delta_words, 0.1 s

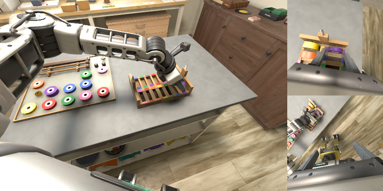R 225 -45 133, 0 100 0, 96 0 -28, 110. L 149 363 355, 56 81 18, 25 4 -97, 60. Base. Head 16 52. Camera 429, 0 79 62, 100 0 0

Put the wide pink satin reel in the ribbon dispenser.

R right 0 L left 40 up 34 near 6 tipaway 1 cw 6 tipleft 14 B500500500 E499499
